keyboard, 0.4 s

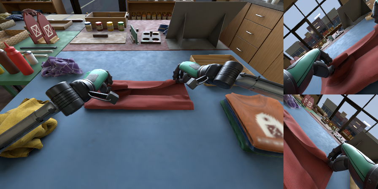R 164 345 434, -16 92 36, -39 -39 83, 0, tips 17 44 122, 22 57 126, 5 55 124, -12 51 122, -28 54 109. L -136 330 367, 7 89 45, -11 46 -88, 0, tips 16 -44 121, 21 -59 125, 4 -57 124, -13 -54 121, -28 -56 109. Base. Head 0 30. Camera 378, 0 71 70, 100 0 0

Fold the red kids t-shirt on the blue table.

R> f2 s1 k4 l2 thumb 0 -14 4 index 0 10 2 middle 0 8 1 ring 0 7 0 little -1 8 1 L> f6 s1 k6 j1 thumb -1 13 4 index 0 -9 2 middle 0 -8 2 ring 0 -8 1 little 0 -7 0
